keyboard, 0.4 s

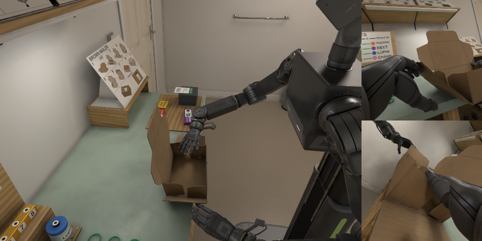R 50 731 802, -12 87 -48, -32 -49 -81, 24, tips 41 89 62, 23 121 81, 3 129 85, -15 121 82, -33 105 69. L 78 678 463, -42 52 74, 73 68 -7, 66, tips 12 0 105, 18 -78 106, 3 -78 106, -11 -79 102, -23 -79 90. Base. Camera 1599, 0 56 83, 100 1 0

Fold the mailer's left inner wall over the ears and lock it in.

R> little 0 -2 3 L> a15 r17 w14 k12 e5 j8
